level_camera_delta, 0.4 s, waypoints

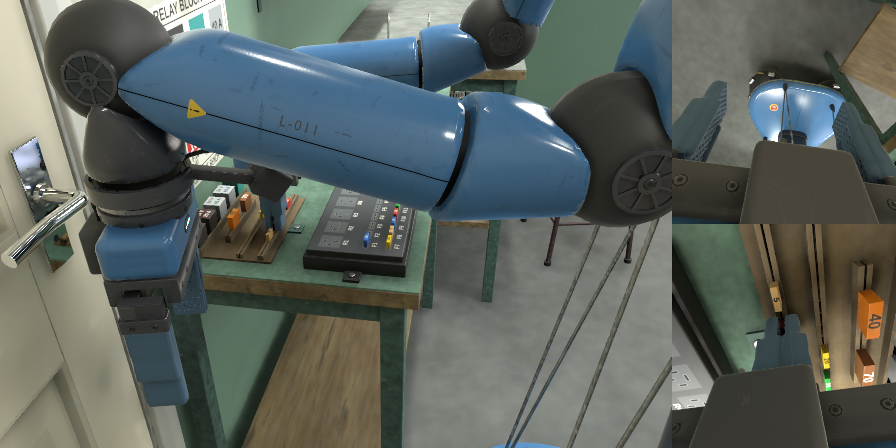R -114 456 793, 0 100 0, -98 0 21, 4. L -140 315 359, 0 100 0, -5 0 100, 94. Base. Camera 1303, -2 51 86, 100 4 0

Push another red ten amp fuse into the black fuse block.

R500485500500501500496 L500499500 B500500500
